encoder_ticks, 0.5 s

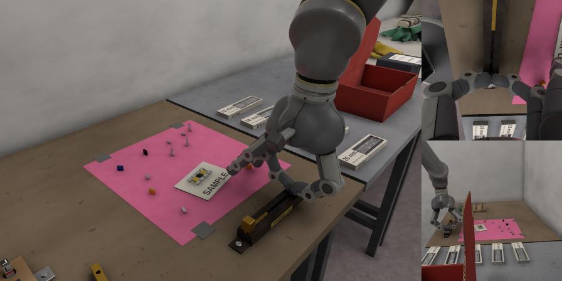R joints -23 21 -6 129 -7 32 18, 463 126 25, 6 -1 -100, 99 -15 6, 0, tips 0 -13 157, 30 108 170, 0 9 160, -30 96 176. Torso joints 687. Base. Camera 316 577 379, 50 -71 -49, -82 -58 0
1781,2284,1983,3514,1970,2409,2252,0,0,-13,157,30,108,170,0,9,160,-30,96,176,687,0,0,2048

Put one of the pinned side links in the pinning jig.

1787,2285,1984,3518,1973,2403,2247,0,0,-9,155,30,109,170,0,2,155,-30,95,176,687,0,0,2048
